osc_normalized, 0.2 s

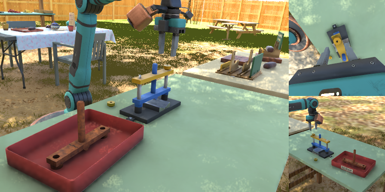R 755 27 207, 0 0 -100, 100 7 0, 48. Base. Camera 1402 -653 372, -70 63 -35, 65 76 6

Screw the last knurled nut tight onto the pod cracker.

[-0.065, -0.143, 0.246, -0.003, 0.004, 0.560, 0.12, 0.000, 0.000, 0.000]
